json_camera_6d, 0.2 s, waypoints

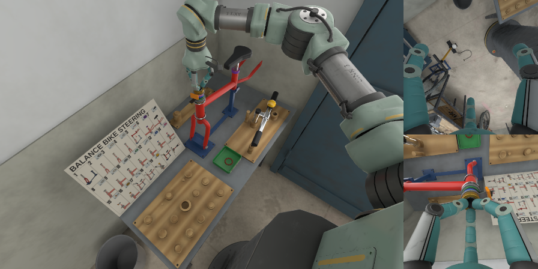R -12 -178 739, 3 57 82, -96 24 -13, 9, tips 0 -13 146, 10 6 145, -10 6 145. L -296 306 169, 3 57 82, 57 -69 45, 142, tips 0 82 147, 71 -41 147, -71 -41 147. Base. Camera 897, -3 -56 -82
{"right": {"position": [-0.012, -0.178, 0.739], "rotation": [0.268, 0.789, -0.553, -0.963, 0.239, -0.125], "gripper": 0.009, "thumb": [0.000, -0.013, 0.146], "index": [0.010, 0.006, 0.145], "middle": [-0.010, 0.006, 0.145]}, "left": {"position": [-0.296, 0.306, 0.169], "rotation": [-0.824, -0.452, 0.343, 0.566, -0.690, 0.451], "gripper": 0.142, "thumb": [0.000, 0.082, 0.147], "index": [0.071, -0.041, 0.147], "middle": [-0.071, -0.041, 0.147]}, "base": [0.000, 0.000, 0.000]}

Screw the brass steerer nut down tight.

{"right": {"position": [-0.012, -0.178, 0.739], "rotation": [0.752, 0.527, -0.395, -0.658, 0.633, -0.407], "gripper": 0.014, "thumb": [0.000, -0.015, 0.147], "index": [0.013, 0.008, 0.147], "middle": [-0.013, 0.008, 0.147]}, "left": {"position": [-0.296, 0.306, 0.169], "rotation": [-0.824, -0.452, 0.343, 0.566, -0.689, 0.452], "gripper": 0.142, "thumb": [0.000, 0.082, 0.147], "index": [0.071, -0.041, 0.147], "middle": [-0.071, -0.041, 0.147]}, "base": [0.000, 0.000, 0.000]}
